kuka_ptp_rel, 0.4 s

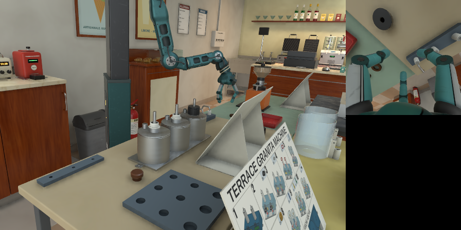R joints 7 7 96 -19 -68 -150, 475 -82 933, 0 1 -100, -82 58 1, 69, tips 0 -43 152, 37 22 153, -37 21 152. Torso joints 839. Base. Camera -272 -1277 1246, 33 90 -29, 94 -33 5

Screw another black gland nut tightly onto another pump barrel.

PTP_REL {A1 8.48, A2 9.86, A3 -23.13, A4 2.78, A5 14.68, A6 -3.78}
GRIP(69.2)
